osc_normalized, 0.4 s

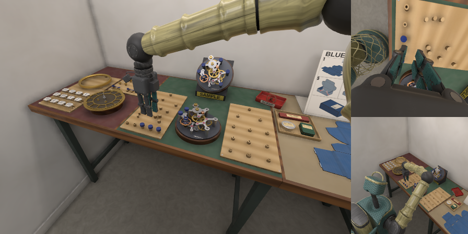R 628 208 94, 0 -1 -100, 94 -34 0, 24. Base. Camera 135 15 453, 78 14 -61, 17 -99 0

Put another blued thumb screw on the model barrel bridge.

[-0.094, 0.186, -0.231, -0.002, 0.000, 0.204, 0.58, 0.000, 0.000, 0.000]
